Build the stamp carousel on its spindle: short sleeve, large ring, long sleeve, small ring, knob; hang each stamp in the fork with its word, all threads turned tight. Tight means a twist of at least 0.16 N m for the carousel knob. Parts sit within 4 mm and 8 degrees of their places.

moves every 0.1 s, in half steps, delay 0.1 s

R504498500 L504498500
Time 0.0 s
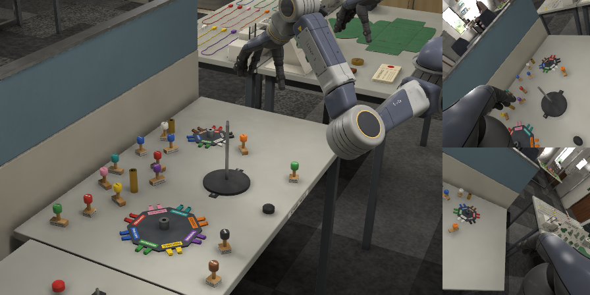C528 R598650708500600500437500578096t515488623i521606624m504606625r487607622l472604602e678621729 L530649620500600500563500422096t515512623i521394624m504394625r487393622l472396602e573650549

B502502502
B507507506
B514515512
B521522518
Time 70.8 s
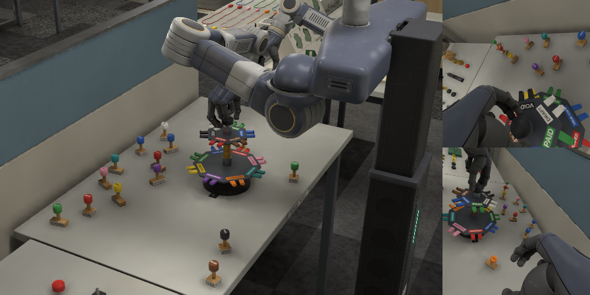C528 R538695734510597476407500462042t515518624i523576626m506575626r490540566l479539560e620672726 L508699665520597510588478542035t515478624i524428625m506429625r490460566l479461560e484623607

L500500496500504500500t500503500i500502500m500499500
L500500498500528500500t501493498i499503499m500504498r500500499l500500499
L500500500500556500500t501485497i499505499m500507498r500500497l500500498e490492480
L500498500502584500500t501480495i499507498m499509497l501500497
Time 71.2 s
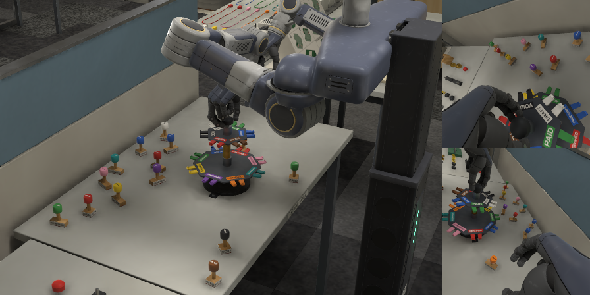C528 R538695734510597476407500462042t515518624i523576626m506575626r490540566l479539560e620672726 L508699665521597508591478534030t515477624i524432625m506432625r490460566l479461559e483623607

L502498502502602500500t500482495r500500497e478494454
L502498502500608500500i499508498r500500497l501499497
L502498502500610500500t500486497i499506499m500507498e472506444
L504498502500610498500t499489497i500505499m501506498r500500497l500500498
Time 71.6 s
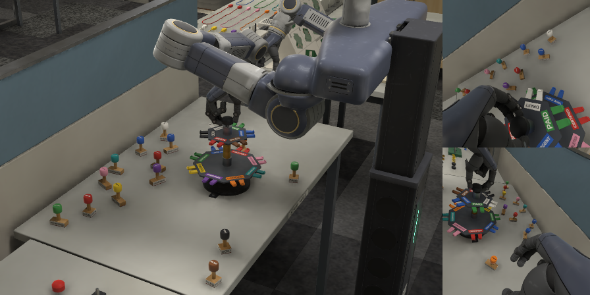C528 R538695734510597476407500462042t515518624i523576626m506575626r490540566l479539560e620672726 L508699665521597492591478466027t516474624i524432625m505433625r491460562l479461556e479622597

L506498500500610498500t499488497l500500498e474522444
L506498500500608500500r499500497l500500498
L508500498502604500500i499505499l500499498e480540462
L508498498502600498500e482546470
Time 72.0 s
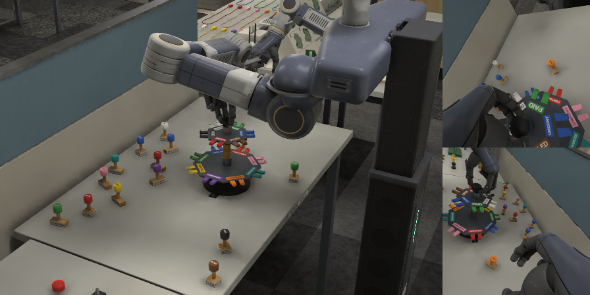C528 R538695734510597476407500462042t515518624i523576626m506575626r490540566l479539560e620672726 L508699665508597478536477410028t515475624i524432625m506433625r490460559l479460553e473627586

L506498496500598500500r500499499l500499499e486550484
L506500496500598500500t501487497l500499499
L506500496500600500500t501488497r500499499
L506498494500602500500t501487497r500499499e502542526
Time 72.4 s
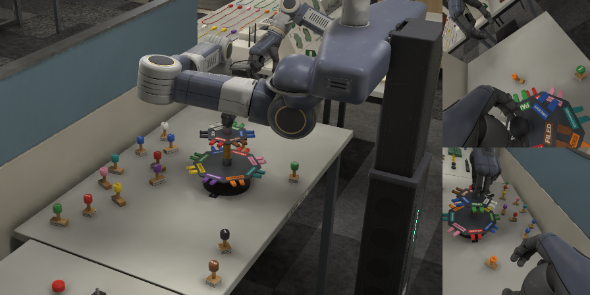C528 R538695734510597476407500462042t515518624i523576626m506575626r490540566l479539560e620672726 L508699665490597480457478412028t515475624i524432625m506433625r490459557l478459551e470641583

L506498494500606500500t501485497i499506499m500507498r500498499
L506498492500610500500t500486497e514530552
L506498492500612502500t500486497i500505499m500506498e518518558
L504500490500612502500t500484496i500505498m500507498e522508564
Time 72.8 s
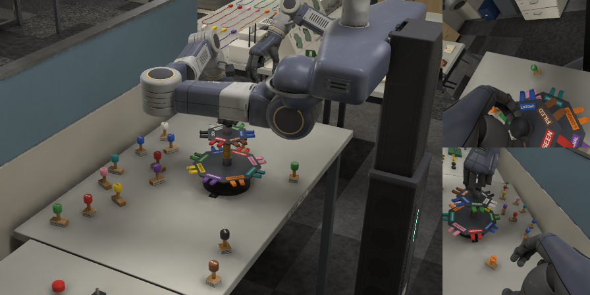C528 R538695734510597476407500462042t515518624i523576626m506575626r490540566l479539560e620672726 L508699665480598491411478461027t515475624i523433625m506433625r490458556l478459551e471646589

L502500490498612502500t501482495i499506498e524500562
L500498490498612502500t501481495m500507497e528496562
L500498490500612502500e528490556
L500498492500606502500e526468544
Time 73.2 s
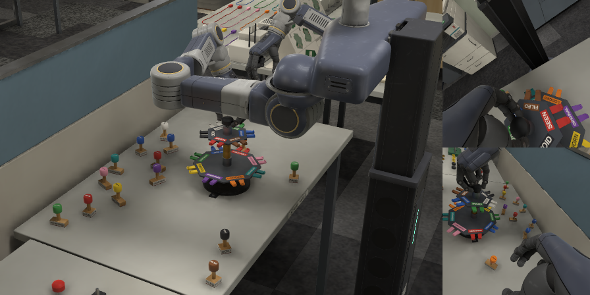C528 R538695734510597476407500462042t515518624i523576626m506575626r490540566l479539560e620672726 L509699665481598512416478550027t515475624i523433625m507434625r490457556l478459551e477646604

L498498492500590502500e524454538
L498498494498566502500e520456526
L500498494498534502500
L500498494500510502500
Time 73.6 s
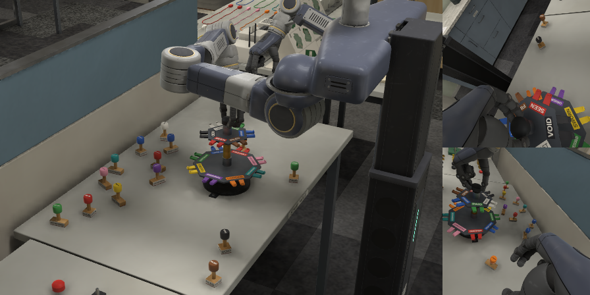C528 R538695734510597476407500462042t515518624i523576626m506575626r490540566l479539560e620672726 L509699665491598520458478588027t515475624i523433625m507434625r490457556l478459551e481639609

hold
hold
Lt499489497i500504499m500504499
Lt500498500i500501500m500501500
